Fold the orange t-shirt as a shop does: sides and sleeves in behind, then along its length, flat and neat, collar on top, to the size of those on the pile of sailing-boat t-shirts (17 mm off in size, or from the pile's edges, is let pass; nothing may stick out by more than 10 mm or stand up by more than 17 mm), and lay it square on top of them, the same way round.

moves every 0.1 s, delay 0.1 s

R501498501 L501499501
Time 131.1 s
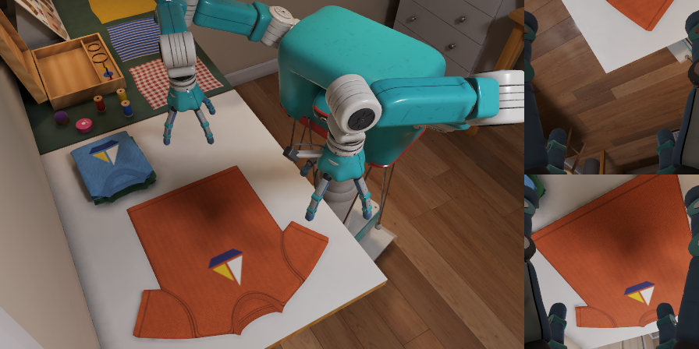C549 R460685452501600500573499431126t500427623i572500623m500572623r428500623e449644523 L536661381499600500427499568126t500573623i573500623m500427623r427500623e603622403

R500497502500505500500 L501500502500504500500
R498496503500512500500 L500501503500511500500
R497495505500517500500 L500502504500515500500
R497494505500518500500 L500502504500516500500
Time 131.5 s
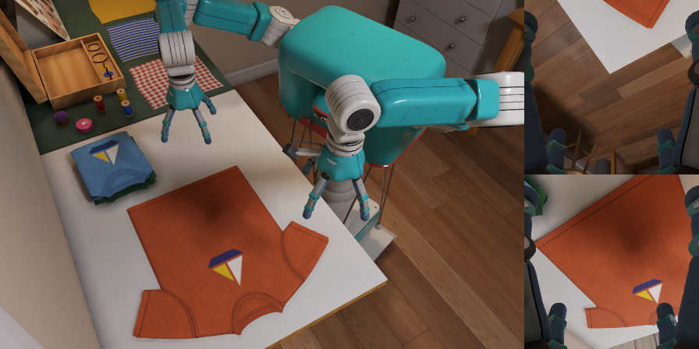C549 R459684453501600500567499425126t500427623i572500623m500572623r428500623e449644524 L536661381500600500432499574126t500573623i573500623m500427623r427500623e603623403

R497494505500518500500 L500502504500516500500
R497494505500518500500 L501503504500516500500
R497494505500519501500 L500503504500516500500
R498494505500519501500e502493506 L500503504500516500500
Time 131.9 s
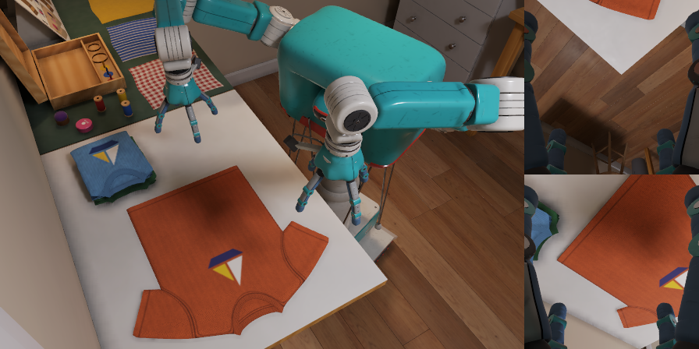C549 R458682454501600500544499410126t500427623i572500623m500572623r428500623e449643526 L536663383500600500452500588126t500573623i573500623m500427623r427500623e604624402

R498494505500518500500 L500503504500516500500
R497494506500518500500 L501503504500516500500
R497494505500518500500 L500502504500516500500e502501499
R497494505500518500500 L500502504500516500500e502500500
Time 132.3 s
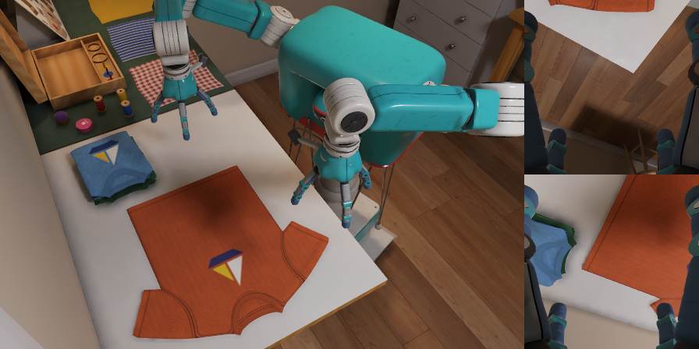C549 R456680457501600500514500401126t500427623i572500623m500572623r428500623e449640528 L536665384500600500478500597126t500573623i573500623m500427623r427500623e604626400

R497494505499518500500 L500502504500516500500
R497494505499518500500 L500503504500516500500
R497494505500518500500 L500503504500516500500
R497494505500518500500 L501503504500516500500
